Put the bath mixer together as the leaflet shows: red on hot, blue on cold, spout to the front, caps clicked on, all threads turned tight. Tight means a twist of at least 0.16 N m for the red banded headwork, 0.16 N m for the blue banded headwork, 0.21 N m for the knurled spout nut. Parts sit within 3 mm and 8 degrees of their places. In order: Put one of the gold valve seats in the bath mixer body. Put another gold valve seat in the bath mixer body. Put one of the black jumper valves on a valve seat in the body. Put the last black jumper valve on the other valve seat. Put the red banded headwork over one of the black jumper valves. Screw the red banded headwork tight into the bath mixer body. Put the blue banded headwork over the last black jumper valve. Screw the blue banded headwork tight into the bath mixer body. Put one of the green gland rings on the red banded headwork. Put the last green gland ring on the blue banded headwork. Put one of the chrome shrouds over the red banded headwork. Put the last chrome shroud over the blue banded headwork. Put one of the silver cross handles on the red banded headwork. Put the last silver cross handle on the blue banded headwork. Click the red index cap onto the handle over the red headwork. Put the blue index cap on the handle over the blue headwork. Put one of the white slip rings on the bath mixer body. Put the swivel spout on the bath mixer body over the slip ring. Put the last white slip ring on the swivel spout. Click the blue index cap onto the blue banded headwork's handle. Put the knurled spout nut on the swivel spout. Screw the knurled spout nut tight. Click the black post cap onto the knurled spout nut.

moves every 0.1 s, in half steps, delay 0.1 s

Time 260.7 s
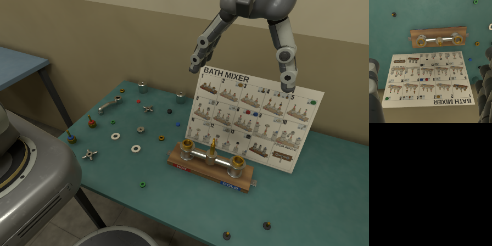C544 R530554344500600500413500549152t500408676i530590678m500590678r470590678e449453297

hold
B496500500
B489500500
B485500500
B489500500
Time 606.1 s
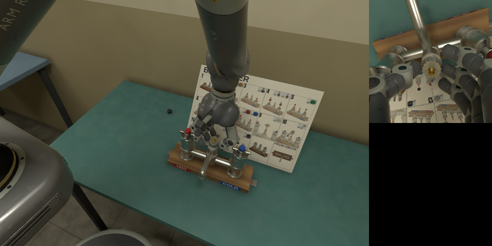C544 R526626360500600500425500566030t500474676i530524678m500528678r470524678e492483304

Rt500510497i500497499m500493499r500496499
Rt500519492i500492497m500487496r500492496
Rt500522491i500489497m500486496r500490496
R497500501500504500500t500518492i500493498m500487496r500494497
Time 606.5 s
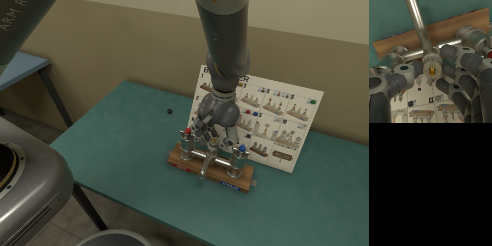C544 R526626359500600500425500567026t500478675i530519676m500527678r470517676e492483303

R497498501500526500500t500517494m500485496r500496500
R495498502500552500500t500514495m500485496r500500501
R495498502500580500500t500512495i500501500m500486496
R495500502500600500500t500511496i500502501m500488497r500502501e483488526
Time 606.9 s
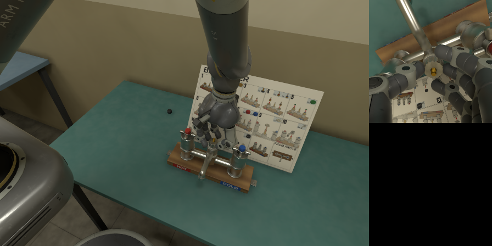C544 R526626359500600500447500585026t500479675i530514675m500528678r470513675e490481306

R495500502500610500500t500509497m500489498r500503501
R497498503500612500500t500508497i500503501
R497500503500610500500t500507498r500503501
R497500503500610500500t500506498i500502501
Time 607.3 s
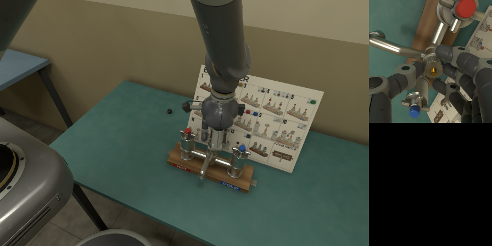C544 R525626359500600501528499596026t500478675i530516676m500528679r470515676e486479313

R497500501500610500500i500502501m500490498
R499500502500610500500m500490497
R499500502500610500500r500501500
R499500502498608499500t500506498e479496535
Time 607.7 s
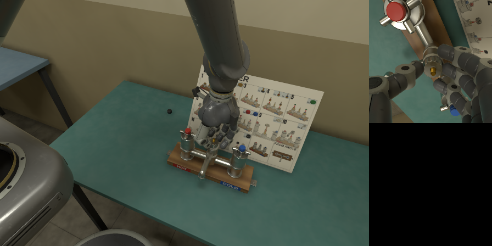C544 R525626360500600501591499542027t500478675i530518677m500528679r470517677e480477322

R499500502498610499500m500491498
R500500500500610500500
R500500500500608500500t500507498
R500500500500608500500t500508498i500499500m500489497r500499500
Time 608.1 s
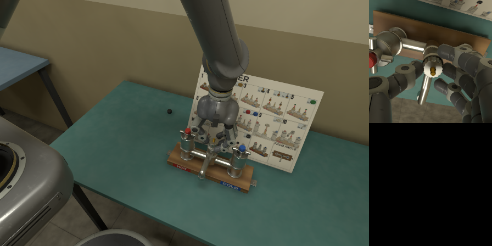C544 R525626360501600500595499469027t500477675i530518677m500528679r470517677e477477328

R500500500500610500500
R501500498500610500500
R501502498500608500500
R499502497500608500500t500507498i500501500m500492498
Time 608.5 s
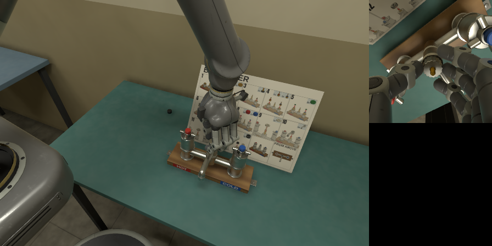C544 R525626361500600500529500404027t500477676i530518677m500527679r470517677e470478339

R499500497500610500500t500506498r500501500e477510536
R499502497498606499500t500505498
R499502497497588501500i500501500
R498500499499564502500
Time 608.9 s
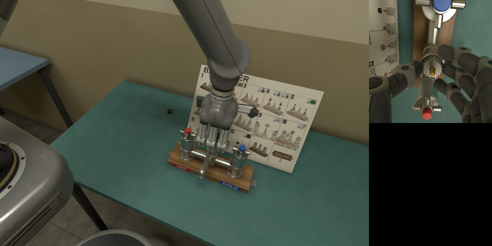C544 R526626361500600499450500414027t500476676i530519677m500527679r470517677e465480347

R498500499500534500500t500507498m500492498
R496502499500510500500t500508497i500499500
Rt500509497m500491498r500499500
hold
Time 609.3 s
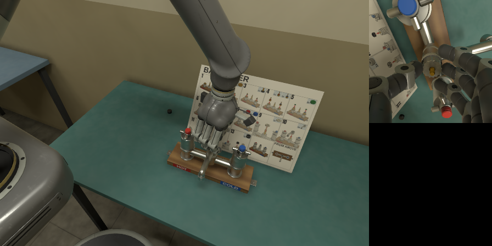C544 R526626361500600500431500427027t500476676i530519677m500527679r470517677e464481349

Rt500506498m500493498
Rt500502499m500498499r500501500
Rt500499500i500501500m500501500
Rt500498500i500503500m500502500r500503500
Rt500497500i500505500m500504500r500504500
Rt500496500i500506500m500505500r500505500
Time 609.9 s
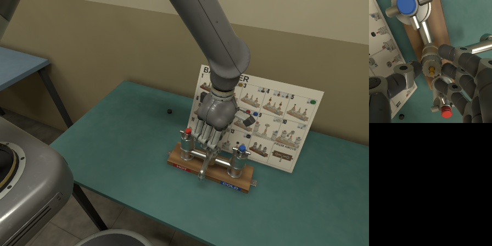C544 R526626361500600500432500427032t500474676i530520677m500529679r470519677e464481349

Rt500493500i500508501r500509501
Ri500507501m500500499r500509501
Rt500496500
Ri500503501
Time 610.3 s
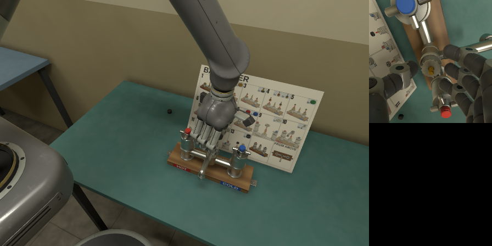C544 R526626361500600499432500427040t500468676i530528678m500531678r470528677e464481349

R500498500500496500500m500499500
R500498500500474500500
R500500500500448500500
R497500501500420500500e522488468
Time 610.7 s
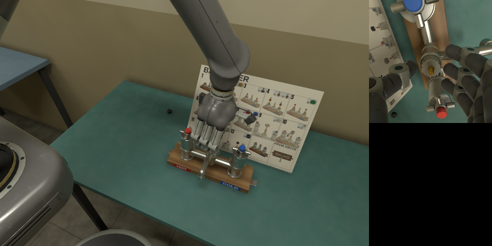C544 R526626361500600499448499414040t500467676i530530678m500530678r470529678e465480347

R497500501500400500500
R498500499500392500500
R496500499500392500500
R498498499500392500500
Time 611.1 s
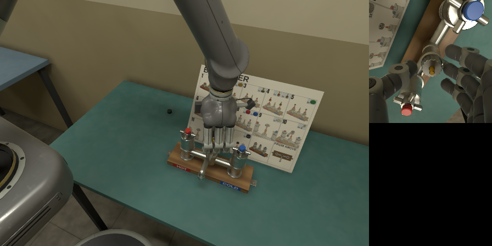C544 R525626361501600499527499404039t500467676i530530678m500530678r470529678e470478339

R499498497499390502500
R499500497499392502500e529496456
R499500497502392501500
R500500496502392501500
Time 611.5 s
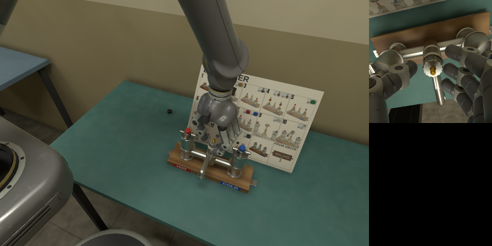C544 R525626360501600499585499448039t500467676i530530678m500530678r470529678e475477332

R499500497500392500500
R501500498499392502500
R501500498499392502500
R503500497500392500500
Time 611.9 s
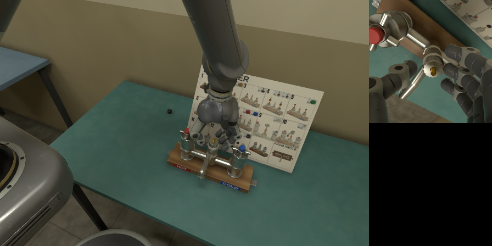C544 R525626360500600500592500540040t500467676i530530678m500530678r470529678e481477321

R501500498500392500500
R501500498499390502500
R503500499499390502500
R504500500500392500500e525514459
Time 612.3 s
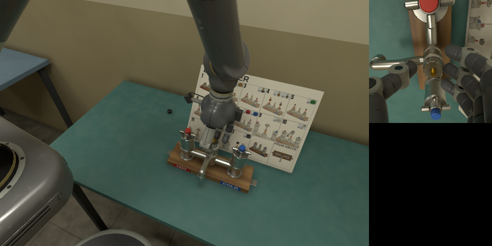C544 R525626359500600500530500595040t500467676i530530678m500530678r470529678e486479313

R502500501500392500500
R502500501500392500500
R501500503500396500500
R501502503500412500500
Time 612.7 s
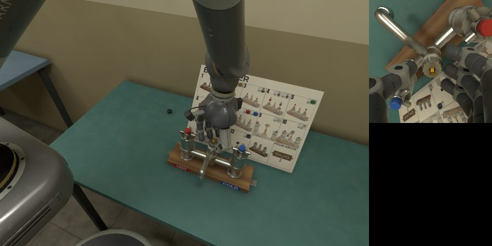C544 R526626360500600500449500586040t500467676i530530678m500530678r470529678e491482305

R502500501500436500500t500505500i500495500m500496500r500497501
R500500500500466500500t500513500i500487500m500488500r500489501
R500500500500490500500m500488500
Rt500505500i500499500m500499500r500496500
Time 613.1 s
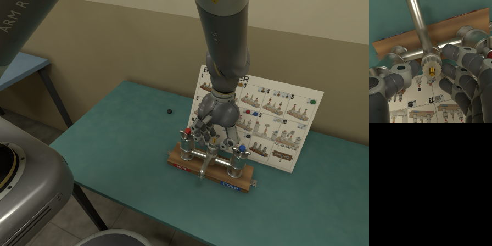C544 R526626360500600500425500566029t500474676i530523679m500526679r470524679e492483303

Rt500505497i500500498m500497498r500500498
Rt500515492i500496497m500491496r500496497
Rt500525487i500488495m500484494r500490495
Rm500484494
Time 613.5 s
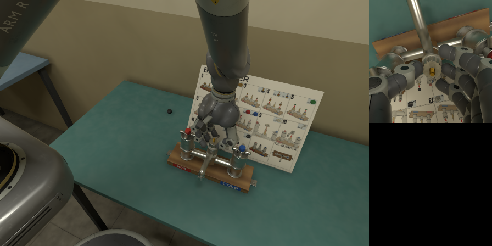C544 R526626360500600500425500566025t500478675i530518676m500527678r470519676e492483303

R497498501500504500500t500524489i500490497m500480494r500491497
R497498503500526500500t500523490m500478494
R495498502500552500500
R495498502500578500500m500477493r500498500
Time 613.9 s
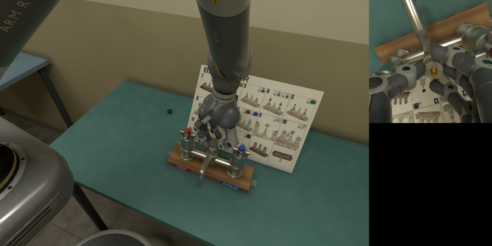C544 R526627359499600501441499580024t500481674i530507673m500528678r470509673e492483304

R495498502498596499500i500499500m500476493r500498500
R494498504498606499500t500523490i500499500
R496498505498610499500e480486533
R496498505500610500500
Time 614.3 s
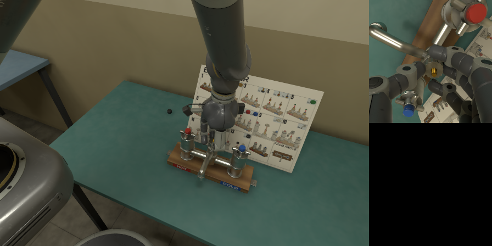C544 R525627359499600500515500599024t500481674i530506673m500528678r470507673e488480311

R498498506501610498500i500499500m500474492r500499500
R499498504498612499500
R500498504498612499500
R500498504498610499500
